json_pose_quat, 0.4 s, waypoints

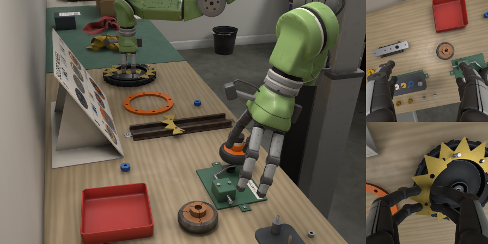R 471 -372 872, 1 -2 -100, -18 -98 2, 16, tips 18 -18 130, 18 14 131, -18 14 130, -18 -17 131. L 399 527 1030, 32 -1 -95, -26 -96 -8, 126, tips 18 74 147, 18 -74 147, -18 -74 147, -18 74 147. Base. Camera 677 1061 1438, -25 -84 -48, -96 28 1
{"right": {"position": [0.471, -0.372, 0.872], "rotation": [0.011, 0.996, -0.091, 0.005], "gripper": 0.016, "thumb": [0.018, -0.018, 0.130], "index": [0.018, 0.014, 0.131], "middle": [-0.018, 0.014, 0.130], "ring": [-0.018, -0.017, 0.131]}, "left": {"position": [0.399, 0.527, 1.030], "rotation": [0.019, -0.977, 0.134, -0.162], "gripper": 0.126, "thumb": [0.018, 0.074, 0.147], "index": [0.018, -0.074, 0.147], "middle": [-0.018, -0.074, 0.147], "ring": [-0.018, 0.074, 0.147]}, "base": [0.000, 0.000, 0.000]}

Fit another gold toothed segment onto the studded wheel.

{"right": {"position": [0.472, -0.371, 0.856], "gripper": 0.001, "thumb": [0.018, -0.013, 0.127], "index": [0.018, 0.006, 0.126], "middle": [-0.018, 0.007, 0.127], "ring": [-0.018, -0.010, 0.127]}, "left": {"position": [0.399, 0.528, 1.030]}}
